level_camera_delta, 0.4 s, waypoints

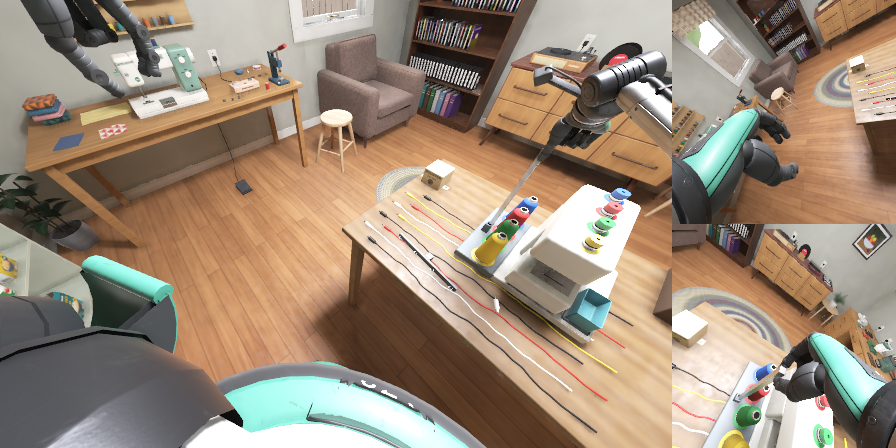R 504 319 477, 1 100 7, 77 -5 63, 1, tips 16 35 124, 17 58 125, 7 45 62, -10 43 56, -22 41 51. L -272 98 339, 5 99 13, -34 13 -93, 40, tips 15 -19 125, 24 -74 126, 6 -74 125, -10 -40 66, -21 -40 59. Base. Head 20 48. Camera 645, -1 77 64, 100 2 0

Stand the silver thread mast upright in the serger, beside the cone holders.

R500507500500500500499t501508497i501492497m500500500r500500499l501500500 L500500500500500500501t500500500i500499500m500500500r500500500l500500500 B500500500
